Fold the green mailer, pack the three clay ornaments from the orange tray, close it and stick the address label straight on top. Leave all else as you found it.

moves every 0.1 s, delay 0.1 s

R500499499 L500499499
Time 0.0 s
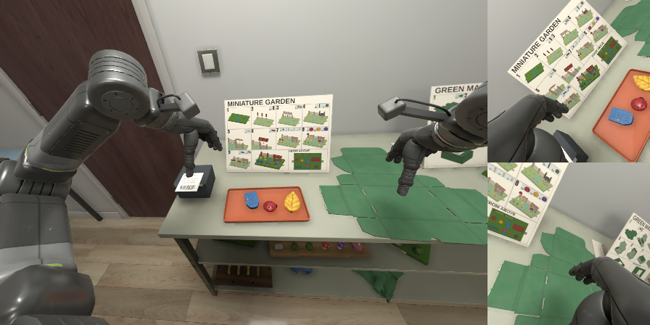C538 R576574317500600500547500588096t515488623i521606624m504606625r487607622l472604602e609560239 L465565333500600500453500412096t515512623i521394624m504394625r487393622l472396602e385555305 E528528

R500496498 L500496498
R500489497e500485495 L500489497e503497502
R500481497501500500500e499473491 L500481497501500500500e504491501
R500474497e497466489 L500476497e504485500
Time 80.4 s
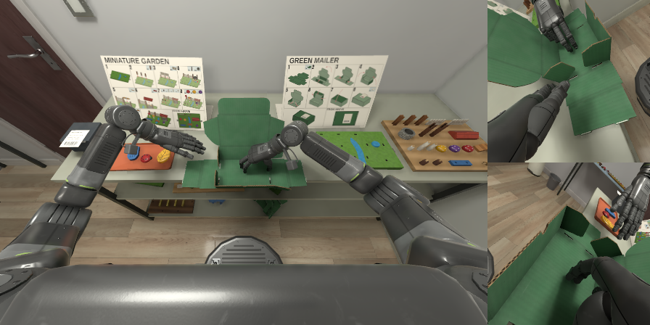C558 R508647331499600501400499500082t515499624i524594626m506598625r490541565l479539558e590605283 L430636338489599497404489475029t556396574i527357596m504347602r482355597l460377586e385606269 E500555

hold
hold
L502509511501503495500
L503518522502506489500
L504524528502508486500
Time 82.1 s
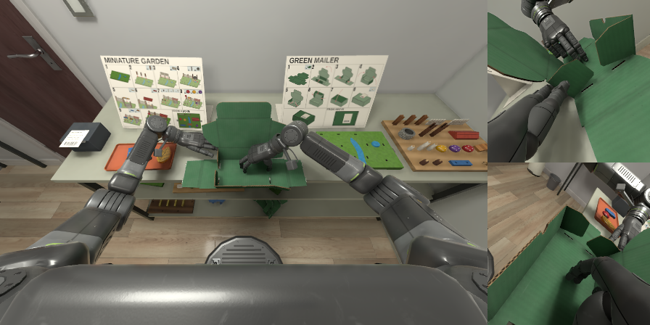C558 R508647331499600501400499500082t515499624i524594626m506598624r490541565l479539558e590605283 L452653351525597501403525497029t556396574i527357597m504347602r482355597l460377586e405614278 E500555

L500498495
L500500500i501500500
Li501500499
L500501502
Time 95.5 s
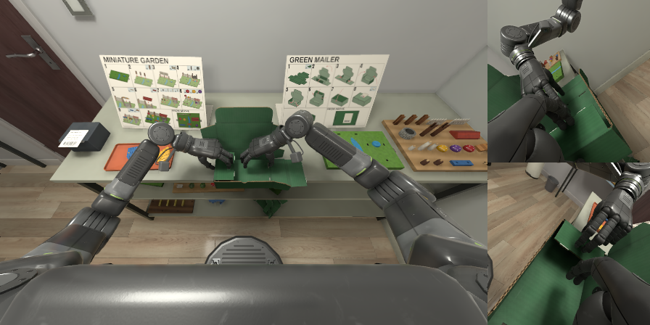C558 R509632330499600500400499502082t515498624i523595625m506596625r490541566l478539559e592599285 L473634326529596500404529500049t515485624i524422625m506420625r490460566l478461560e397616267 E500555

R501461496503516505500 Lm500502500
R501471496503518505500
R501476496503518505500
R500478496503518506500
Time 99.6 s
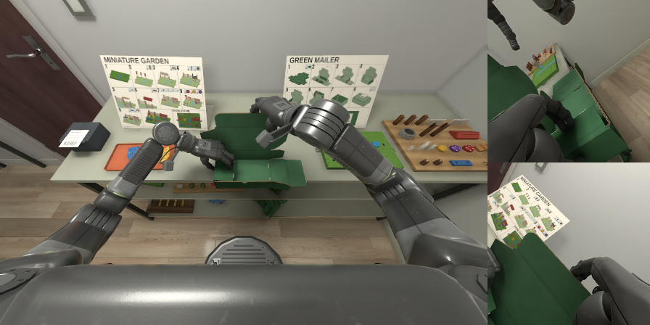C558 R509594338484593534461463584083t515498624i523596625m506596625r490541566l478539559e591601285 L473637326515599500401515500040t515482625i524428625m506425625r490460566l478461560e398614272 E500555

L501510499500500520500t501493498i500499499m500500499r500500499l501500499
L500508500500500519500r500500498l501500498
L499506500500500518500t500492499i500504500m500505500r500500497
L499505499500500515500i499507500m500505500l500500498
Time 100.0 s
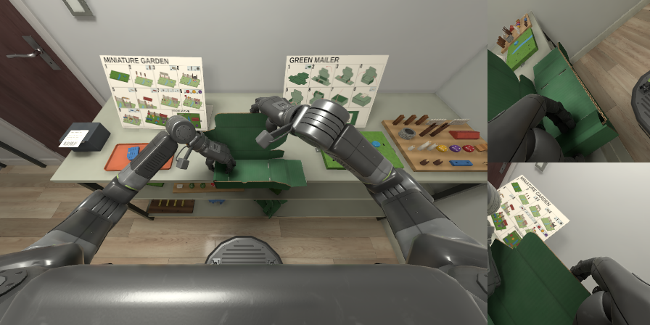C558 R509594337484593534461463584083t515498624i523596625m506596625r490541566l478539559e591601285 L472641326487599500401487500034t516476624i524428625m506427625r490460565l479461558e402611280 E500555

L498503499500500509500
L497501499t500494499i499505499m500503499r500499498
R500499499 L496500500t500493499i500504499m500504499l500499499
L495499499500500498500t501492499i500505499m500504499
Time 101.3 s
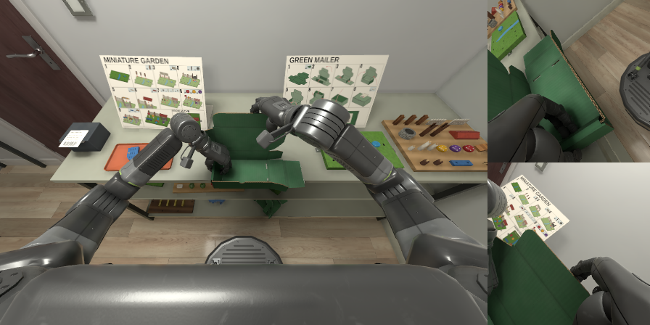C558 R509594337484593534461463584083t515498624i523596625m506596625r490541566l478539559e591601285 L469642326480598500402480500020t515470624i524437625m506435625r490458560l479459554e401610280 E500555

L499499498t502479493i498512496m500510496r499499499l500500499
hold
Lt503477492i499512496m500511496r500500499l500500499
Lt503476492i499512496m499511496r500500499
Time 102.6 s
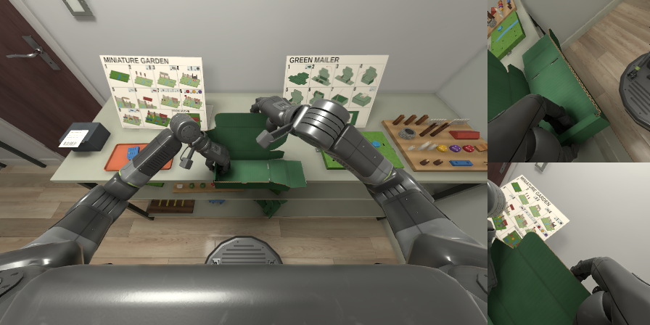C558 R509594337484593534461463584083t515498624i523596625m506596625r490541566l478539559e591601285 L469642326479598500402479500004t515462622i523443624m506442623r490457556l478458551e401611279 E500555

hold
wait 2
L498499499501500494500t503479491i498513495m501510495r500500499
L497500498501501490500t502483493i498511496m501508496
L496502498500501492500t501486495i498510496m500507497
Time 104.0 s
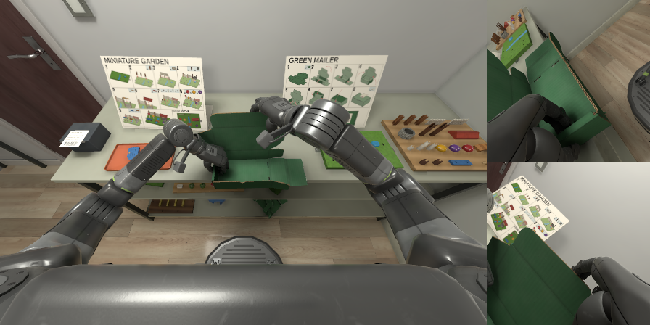C558 R509594338484593534461463584083t515498624i523596625m506596625r490541566l478539559e590601286 L468644327490599502400490501005t515464623i523444624m506443623r490457553l478458551e398612276 E500555

Lt501489496m500502499
hold
L496516498
Ri501500500 L496518498
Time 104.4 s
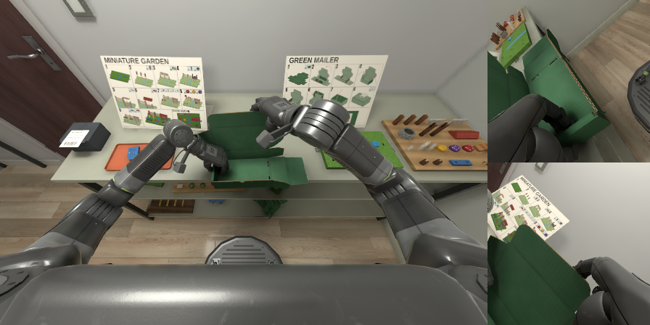C558 R509594338484593534461463584083t515498624i523596625m506596625r490541566l478539559e590601286 L468645326490599503401490501006t515464623i523444624m506444623r490457553l478458551e398612275 E500555

R499500501 L496517498
hold
hold
L498507499
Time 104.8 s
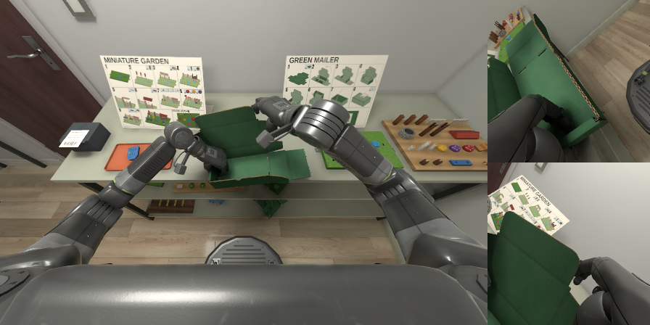C558 R509594338484593534461463584083t515498624i524596625m506596625r490541566l478539559e590601286 L468646326490599501401490501006t515465623i523444624m506444623r490457554l478458551e398613275 E500555

L498504499
Ri499500500 L500501499
L501499499
L502499499
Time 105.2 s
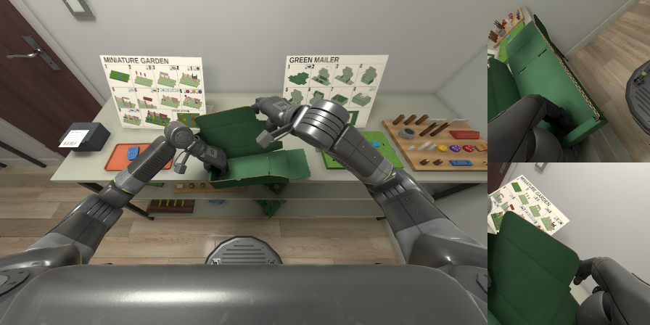C558 R509594337484593534461463584083t515498624i523596625m506596625r490541566l478539559e591601285 L468646326490599501401490501007t515465623i523444624m506444623r490456555l478458551e398613275 E500555

hold
hold
hold
Ri501500500 L502500499500500504500
L503500499500500509500
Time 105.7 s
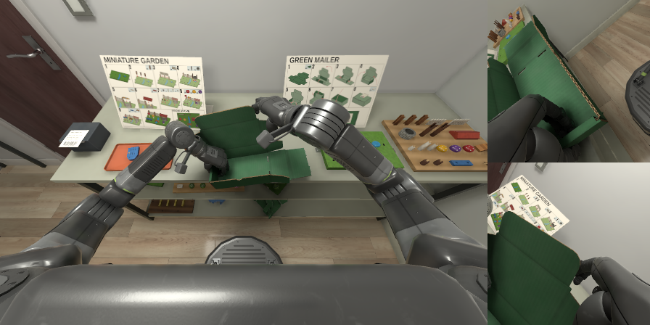C558 R509594337484593534461463584083t515498624i523596625m506596625r490541566l478539559e591601285 L469646326489599500401489501007t515465623i523444624m506444623r490457555l478458551e399612275 E500555

L504500499500500511500
L503501500499500511500
L503501500499500509500
L502500500500499508500
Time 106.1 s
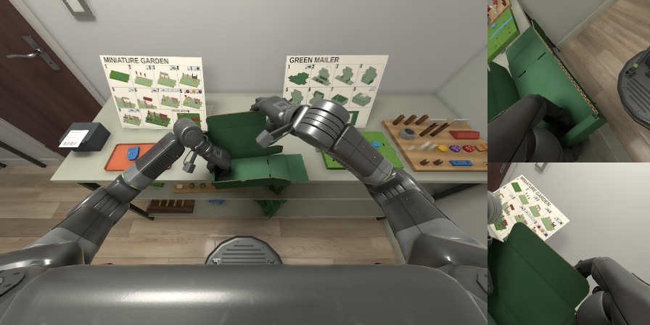C558 R509594337484593534461463584083t515498624i524596625m506596625r490541566l478539559e591601285 L469646326474597500403474501006t515465623i523444624m506444623r490456555l478458551e403611281 E500555

hold
hold
hold
L500500499500502500500
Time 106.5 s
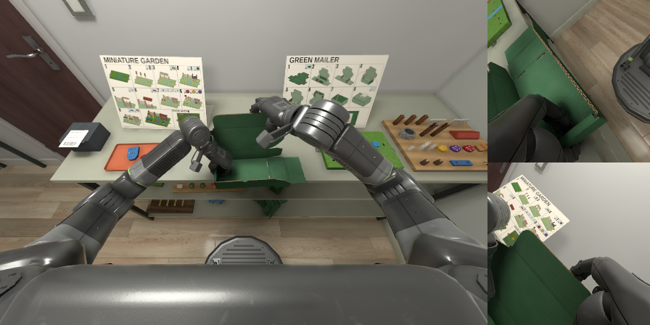C558 R509594337484593534461463584083t515498624i524596625m506596625r490541566l478539559e591601285 L470646326469595500405469500006t516465623i523443625m506444623r490457555l478458551e404611282 E500555

L500500499500504500500
L500500499500505500500
L500500499500505500500
hold
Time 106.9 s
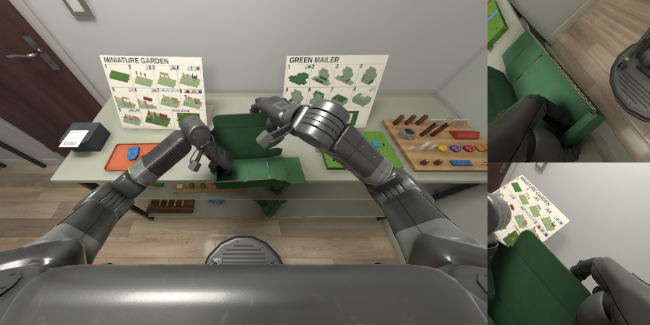C558 R509594337484593534461463584083t515498624i524596625m506596625r490541566l478539559e591601285 L470646326469595502405469506006t516465623i523443625m506444623r490457555l478458551e404610282 E500555

Lt499489497m500501500
hold
hold
L499500499500493498500t499491497
L499499500500487496500t500497499i500501500m500500499
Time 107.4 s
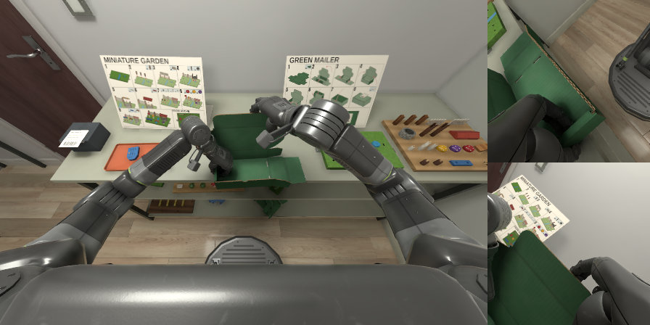C558 R509594337484593534461463584083t515498624i524596625m506596625r490541566l478539559e591601285 L470646326470595501405470504007t516465624i523443625m506444623r490457555l478458551e404610282 E500555

L500498500500490493500t500501500i500499500m500499500
L500497499501496491500t501501500i500498500m500498500
L501494499501499490500t501500499i500497500m500497500
Ri499499500 L502491500501499491500t500500499i500497500m500497500
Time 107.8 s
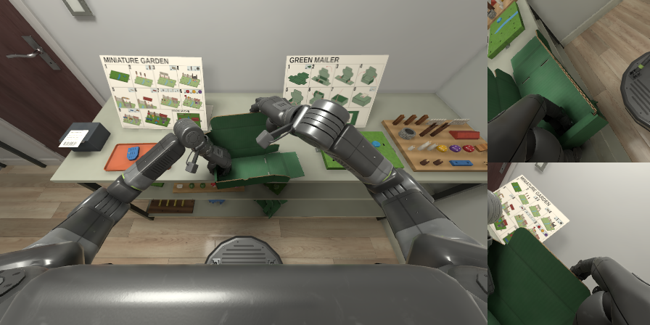C558 R509594337484593534461463584083t515498624i524596625m506596625r490541566l478539559e591601285 L470645325481598499402481495013t516470625i523442625m506442623r490456555l478458551e401612278 E500555

L502489500500500493500t500502499i500493500m500494501r500501501l500501501
L503489500500500496500t500505500i500491501m500491502r500502505l500500503
L502493499t500505500i501492501m500492502r500504506l501502505
L501497499t499503500m500494501r500501505l501501503
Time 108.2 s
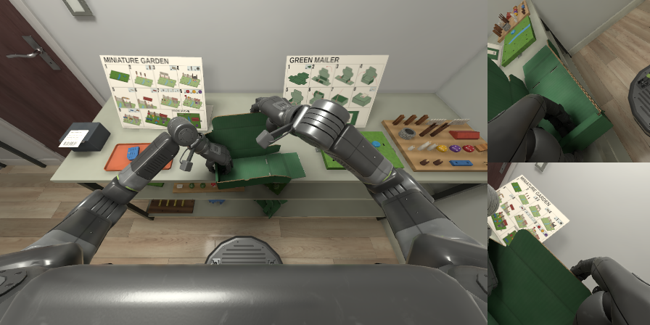C558 R509594337484593534461463584083t515498624i523596625m506596625r490541566l478539559e591601285 L472642326488599499401488495028t516476624i523432625m506433625r490459560l478459554e400612277 E500555

Lr500500502l501502503
Ri501500500 Li500499500r500500502l501501503
R500498500 Lr500501503
R499491507 Lr500501503
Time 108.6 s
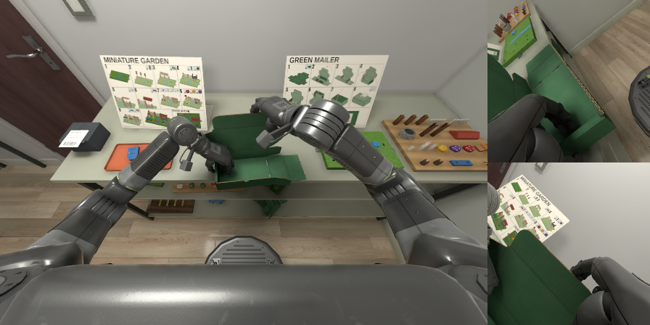C558 R509594338484593534461463584083t515498624i524596625m506596625r490541566l478539559e591601285 L472642326488599499401488495031t515476624i524430626m506430625r490460563l479461558e400612277 E500555

R499483512 Lr500500502l500500502
R500475502 Lr500500502
R502472484
R505481465500499500500
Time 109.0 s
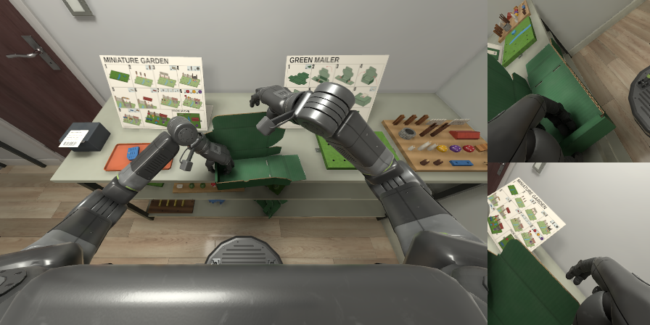C558 R509585338484593534461463584083t515498624i524596625m506596625r490541566l478539559e589597290 L472642325488599499401488495031t515476624i524430626m506430625r490460566l479461560e400612277 E500555

R510495456500497500500e515498492
R518509466500491499500e532503474
R522515482499487499500e541503462
R516511493499490500500e530501471 Le502502498
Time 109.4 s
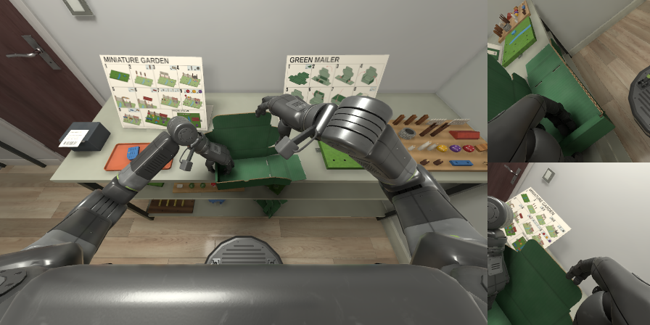C558 R515587325481593532451463579083t515498624i524596625m506596625r490541566l478539559e600597281 L472642326488599499401488495031t515476624i524430626m506430625r490460566l479461560e400612277 E500555

R506504498
hold
hold
hold
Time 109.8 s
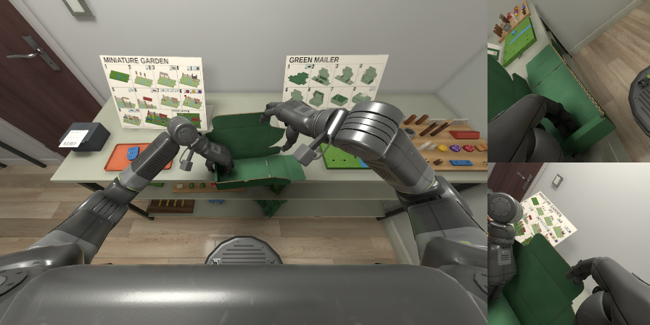C558 R516588324480593531449463578083t515498624i524596625m506596625r490541566l478539559e603597278 L472642326488599499401488495031t515476624i524430626m506430625r490460566l479461560e401613277 E500555

hold
R511508500500492499500 L496489497500498499500t500506500i500494500m500494500
R521517501499485499500 L493478495500496498500t500512500i500488500m500488500
R528521501499482500500 L497466496501496498500t500514500i500486500m500486500
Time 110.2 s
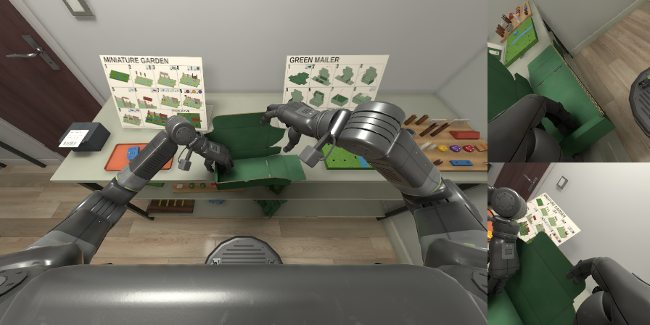C558 R521592324478594528440465572083t515498624i524596625m506596625r490541566l478539559e610595270 L470637325489599499401489492043t515482624i524424626m506424625r490460566l479461560e399612276 E500555

R528521501499482500500 L505463498501498498500
R529524502499482500500 L520473501501499495500
R529526504500482500500 L534492502500500493500
R532530505500483500500 L534512502500500493500
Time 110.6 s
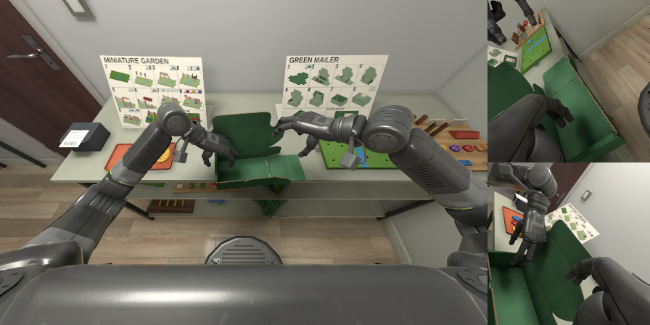C558 R532602325472594520423465554083t515498624i524596625m506596625r490541566l478539559e621588255 L478627325496600500401496490061t515491624i524415626m506415625r490460566l479461560e403611281 E500555

R533534505500484499500 L525525502500500494500
R533537504500485499500 L513530500
R531536504500487500500 L503526500
R527532503500489500500 L499516500
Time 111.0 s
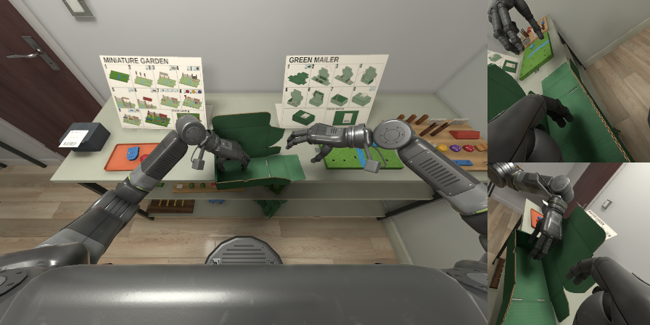C558 R547618327468594513414466537083t515498624i524596625m506596625r490541566l478539559e623588248 L485638325501600499401501490061t515491624i524415626m506415625r490460566l479461560e406616278 E500555

R521526502501491500500
R512514501501495499500
R503504500500498499500
hold
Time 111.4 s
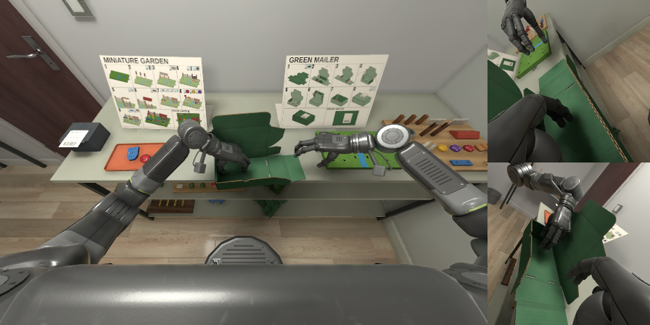C558 R553625327467594511411465529083t515498624i524596625m506596625r490541566l478539559e621591248 L485640325501600500401501490061t515491624i524415626m506415625r490460566l479461560e406616277 E500555

hold
hold
hold
L499509499
L499518499
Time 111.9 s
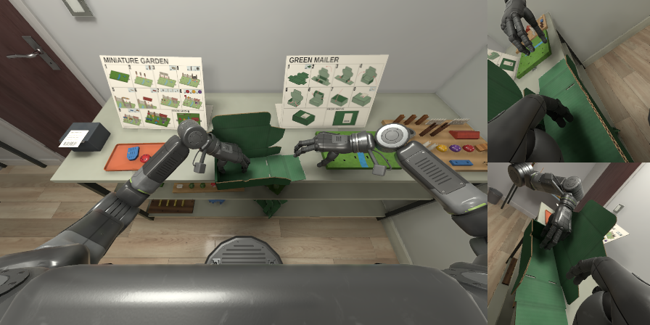C558 R553625327467594511411466529083t515498624i524596625m506596625r490541566l478539559e621591248 L485640325501600500401501490061t515491624i524415626m506415625r490460566l479461560e406616276 E500555

L499520499
L499516499501500501500
L499509499
Li500499500
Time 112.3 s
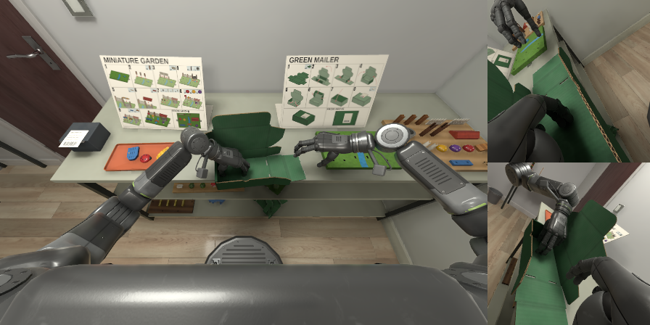C558 R553625328467594511411466529083t515498624i524596625m506596625r490541566l478539559e622591248 L485647325501600501401501490061t515492624i524416625m506416625r490460566l479461560e407618275 E500555

L498505501499502501500m500499501
L498505503499505501500t500500501m500498501
L498505504500506501500t500500501i500499500
L497505504500507501500
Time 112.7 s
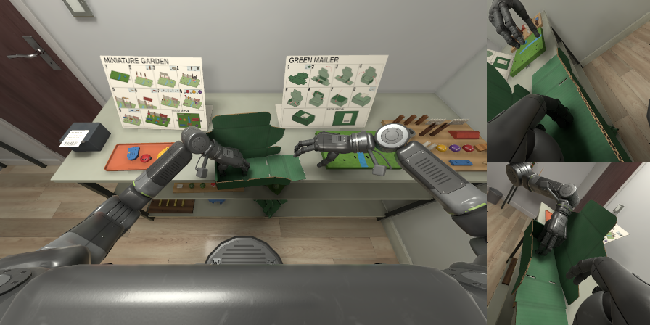C558 R553625328467594511411466529083t515498624i524596625m506596625r490541566l478539559e621591248 L485647326501600500400501494061t518492624i524415625m506416625r490460566l479461560e407617277 E500555

L497505505500507500500t496500500i500499500m500497501
L497505505500506500500t495500500
Lt494500500m500497501
L497505502m500496501
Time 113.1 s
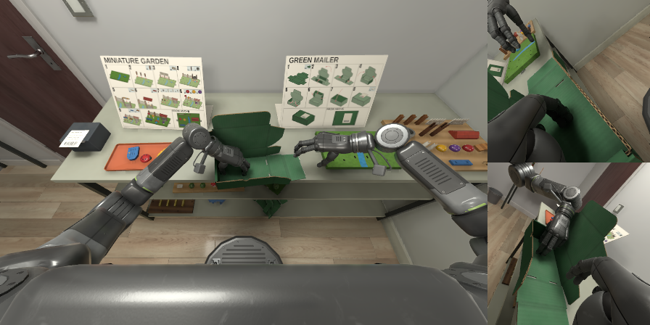C558 R553625328467594511411466529083t515498624i524596625m506596625r490541566l478539559e621591248 L485647328500600501400500503062t518492625i524414625m507415625r490460566l479461560e408616279 E500555

Lt495500500
Lt495500500i500501500
Ri500501500 Lt495500499
Rt516509502i500509498m500504500r500499501
Rt546535495i501521493m500515499r499500517l501498505 L498505501499501500500
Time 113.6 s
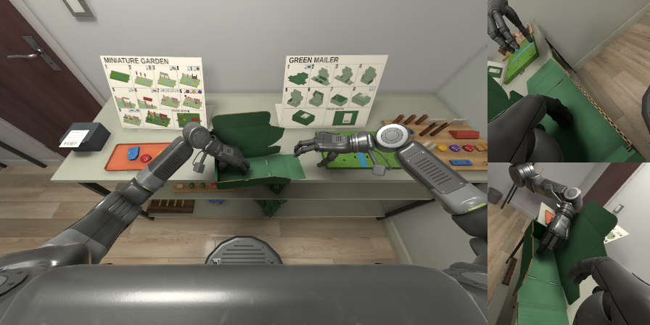C558 R553625328467594511411466529083t516498624i524597625m506596625r490541566l478539559e621591248 L485647328500600501400500503062t513492624i524415625m507415625r490460566l479461560e408616279 E500555

Rt556562478i502533484m500535494r496527548l497507529 Lt499500500
Rt536578459i502535476m499543485r493579545l487542544
Rt497572456i501525480m498534482r494597513l478576523
Rt482545471m499517488r496573482l485573495 Lt500501500m499496501
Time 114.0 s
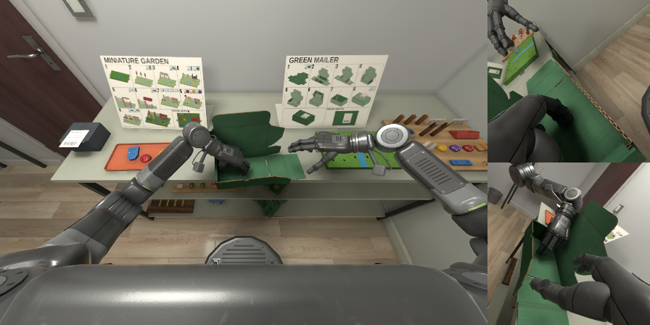C558 R553625328467594511411466529051t577571595i526635605m505638616r485593622l468561602e621591248 L485647328501600500400501504062t513492624i524415625m507415625r490460566l479461560e408616279 E500555

Rt487519486i500505495m499510491l496538485
Rt492507496m500506494r499511490l501513489
R500502501t494503499m500504495r500504496l500506495 Lt501501500
R505516500499503497500t495502501m500502498l500504496
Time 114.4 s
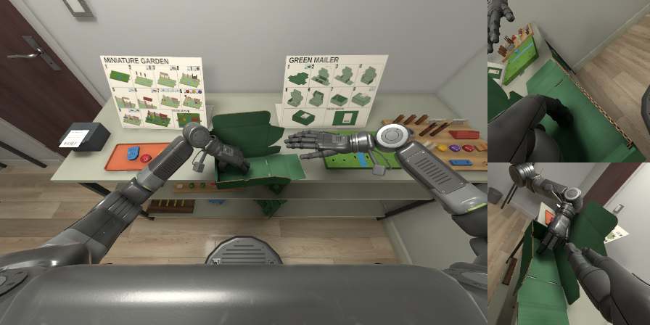C558 R553625328467594511411466529030t559602574i526644597m504652603r482644598l460620588e621591248 L485647328501600500400501504062t513492624i524415625m507415625r490460566l479461560e408616279 E500555

R509532499498506495500t497501500
R513544499497507494500t500500499 L498505500t502501500
R514548499497507493500t501500499
R511546499498506494500t501500500 Lt502500501
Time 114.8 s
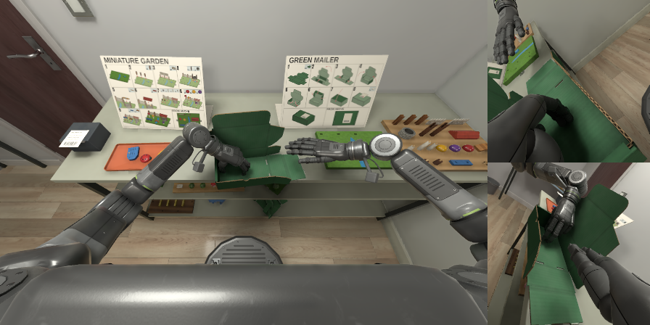C558 R558640327475596510411473537030t556604574i526644597m504653602r482645597l460622585e621593245 L485647328501600500400501504063t514492624i524415625m506413625r490460566l479461560e408616279 E500555

R506540500499504496500
R503533499499502497500t499500500 Lm499499501
R503527499499500497500
R504521498499500496500 Lt501498500i500501500m500501500r500499499
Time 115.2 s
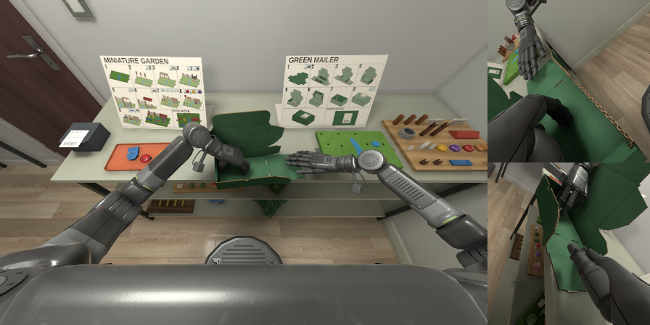C558 R561656326481598509412479542029t556604574i526644597m504653602r482645597l460622585e618599244 L485647328501600500400500504063t514492625i524415625m506412625r490460566l479461560e408616279 E500555

R505515498498500495500 Lt501493500i500504500m500504500r500500498l501499498
R504509498m500498502 Lt501491499i500505500m500505499r500500497
R502507497 Li500503500r500500497l501500497
R500506493498503498500i500496504 Lt502494500i500501500m500504500r500500497l500500497
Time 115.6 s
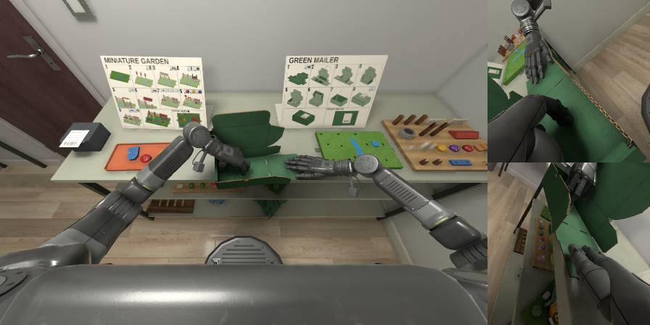C558 R563660326483598509411481542034t556604574i527647593m505658596r483648594l460622585e618599244 L485647328500600500400500504058t514490624i524417625m506416625r490460564l479460558e408616279 E500555

R500505487498505497500i500496505r500496505 Lt501498500i499500500m500501500r500500497
R500505483498506497500i501495505m500495507 Lt501500500m500499500l500500498
R500505481498506497500m501494508r501495506 Lt501501500i500499500r500499499l500499499
R500505480497506497500i502495506m502493509r501494507
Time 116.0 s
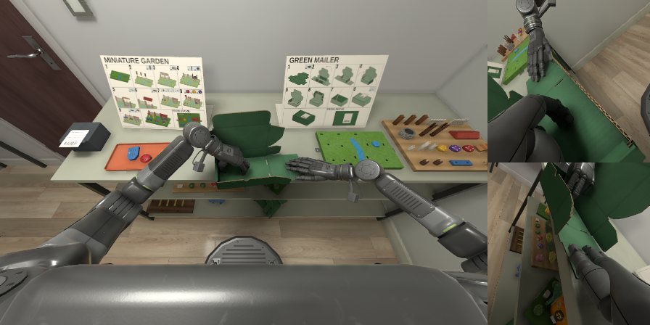C558 R562660322484598511415481549034t556604574i525646593m503658595r481648594l460622585e621596239 L485647328500600500400500504056t514488624i524417625m506417625r490460561l479460555e408616279 E500555

R499505481497505497500i502494507m502492510r501494507 Lt501501500i500498500r499499501l500500501
R499505487i502494508m502491511r502493508 Lt501502500m500499500r499500502l500501502
Ri503495506m503490512 Lr500500503
Ri503494507m503489512r503493508 Lm500499501l501500502
